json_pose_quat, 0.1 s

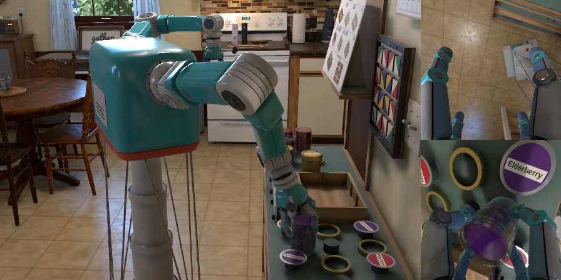R 277 -492 79, 33 -18 -93, -24 93 -26, 62, tips 0 -37 123, 38 0 123, 0 38 123, -37 0 123. L 390 342 308, 0 0 -100, 53 -85 0, 126, tips 0 73 123, 73 0 123, 0 -73 123, -73 0 123. Base. Camera -350 -1399 687, 36 87 -32, 92 -39 -2
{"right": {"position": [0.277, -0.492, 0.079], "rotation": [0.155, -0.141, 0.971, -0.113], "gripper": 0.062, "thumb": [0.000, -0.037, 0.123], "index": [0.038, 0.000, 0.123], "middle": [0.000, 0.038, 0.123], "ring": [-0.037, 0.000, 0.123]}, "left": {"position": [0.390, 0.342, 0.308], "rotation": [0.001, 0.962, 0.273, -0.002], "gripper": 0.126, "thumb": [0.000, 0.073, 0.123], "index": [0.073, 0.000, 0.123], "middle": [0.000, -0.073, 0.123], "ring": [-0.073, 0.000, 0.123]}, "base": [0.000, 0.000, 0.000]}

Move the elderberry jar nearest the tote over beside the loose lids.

{"right": {"position": [0.277, -0.492, 0.078], "gripper": 0.047, "thumb": [0.000, -0.024, 0.120], "index": [0.019, 0.000, 0.118], "middle": [0.000, 0.019, 0.118], "ring": [-0.018, 0.000, 0.117]}, "left": {"position": [0.389, 0.342, 0.308]}}
